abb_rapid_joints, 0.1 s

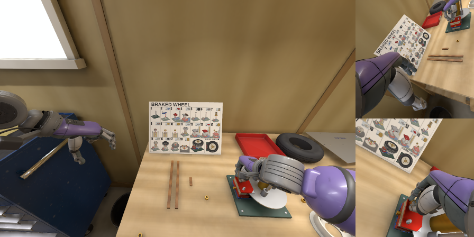R joints 60 68 -57 130 31 -74 72, 439 -245 915, 1 1 -100, 99 -16 1, 4, tips 14 37 124, 24 56 125, 5 56 125, -10 43 56. L joints 64 81 -31 121 95 -66 -10, 422 270 1067, 0 0 -100, -70 71 0, 75, tips 15 -2 125, 24 -92 126, 7 -92 126, -10 -40 66. Torso joints 464. Base. Head 1 33. Camera 160 2 1373, 84 2 -54, 2 -100 0
T_ROB_R: MoveAbsJ [59.8,67.5,-57.4,129.6,30.7,-74.0,71.5], vmax, fine, tool0;
T_ROB_R: g_MoveTo 3.7;
T_ROB_R: Set_thumb [14.0,37.2,124.3];
T_ROB_R: Set_index [23.7,56.0,125.4];
T_ROB_R: Set_middle [5.3,55.8,124.7];
T_ROB_R: Set_ring [-9.9,42.7,55.9];
T_ROB_L: MoveAbsJ [63.6,80.9,-31.5,120.9,95.5,-65.8,-9.6], vmax, fine, tool0;
T_ROB_L: g_MoveTo 74.5;
T_ROB_L: Set_thumb [15.4,-2.1,124.5];
T_ROB_L: Set_index [24.2,-91.7,125.7];
T_ROB_L: Set_middle [6.5,-91.6,125.6];
T_ROB_L: Set_ring [-9.8,-40.0,65.7];
Set_torso [464.4];
Set_base [0.0,0.0,0.0];
Set_head [1.1,32.8];

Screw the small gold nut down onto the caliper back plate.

T_ROB_R: MoveAbsJ [59.9,66.6,-57.3,129.5,30.0,-76.2,73.3], vmax, fine, tool0;
T_ROB_R: g_MoveTo 0.0;
T_ROB_R: Set_thumb [18.0,50.6,120.0];
T_ROB_R: Set_index [22.5,49.6,122.6];
T_ROB_R: Set_middle [5.5,52.1,123.2];
T_ROB_R: Set_ring [-9.9,42.8,55.8];
T_ROB_L: MoveAbsJ [63.6,80.9,-31.5,120.9,95.5,-65.8,-9.7], vmax, fine, tool0;
T_ROB_L: g_MoveTo 74.2;
T_ROB_L: Set_index [24.2,-91.8,125.7];
T_ROB_L: Set_middle [6.5,-91.8,125.6];
T_ROB_L: Set_ring [-9.8,-40.1,65.1];
Set_base [0.1,-0.1,0.0];
Set_head [1.3,32.7];
